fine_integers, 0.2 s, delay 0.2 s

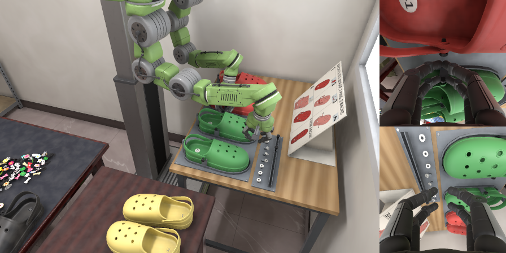R 504 -221 154, -4 31 -95, -100 3 5, 18, tips 18 -17 146, 18 17 146, -18 18 147, -18 -18 147. L 314 19 50, -4 -30 -95, 100 -1 -4, 0, tips 18 5 146, 18 -8 146, -18 -11 147, -18 14 147. Base. Camera 549 -1043 898, -28 70 -66, 94 34 -3
50387,-22108,15391,-20298,21088,3812,1817,1842,-1697,14625,1842,1721,14617,-1842,1778,14661,-1842,-1761,14652,31443,1916,5000,20718,20697,-3620,0,1837,526,14608,1842,-821,14628,-1842,-1118,14690,-1842,1407,14675,0,0,0

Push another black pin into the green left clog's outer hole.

50408,-22109,15380,-20303,21092,3807,1830,1842,-1706,14625,1842,1650,14644,-1842,1850,14652,-1842,-1757,14656,31453,1914,5001,20712,20702,-3622,2181,1837,1826,14708,1842,-1821,14728,-1842,-1886,14658,-1842,1802,14637,-13,0,0
